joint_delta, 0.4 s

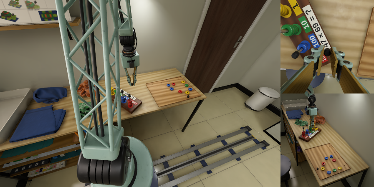R joints 112 21 126 -3 33 -19, -188 -531 203, -2 0 -100, -100 1 2, 18. Torso joints 54. Base. Head -108 44. Camera -45 132 727, -22 -69 -69, -95 31 0

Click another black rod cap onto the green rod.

R401495498526510576482 B500500500
